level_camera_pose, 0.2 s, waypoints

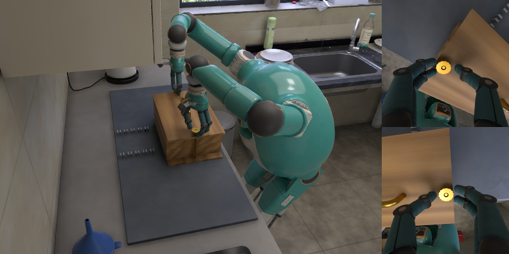R -43 675 1257, 0 100 -1, -20 1 98, 33, tips 0 -26 145, 12 25 147, -12 25 146. L 30 675 971, 0 100 -1, -72 0 70, 34, tips 0 26 145, 12 -25 146, -12 -25 147. Base. Camera 828, 1 57 82, 100 -2 0
R489669564500600499480501598033t500500500i500500500m500500500 L507669493500600499428500570034t500500500i500500500m500500500 B500500500

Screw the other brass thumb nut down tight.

R490669564500600499436501577034 L507669492500600500404500528035
